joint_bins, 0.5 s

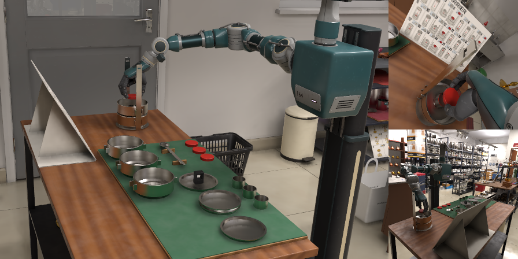R joints 40 92 -50 75 102 -44 -14, 478 -620 132, 1 0 -100, 99 -13 1, 42, tips 15 19 124, 24 76 125, 6 77 125, -10 43 56, -22 42 51. Torso joints 654. Base. Camera 1129 1317 737, -41 -85 -34, -91 41 5

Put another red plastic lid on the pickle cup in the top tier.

123 124 123 125 132 139 124 72 128 128 128 128 128 128 128 128 128 128 128 128 128 128 128 128 128 128 128
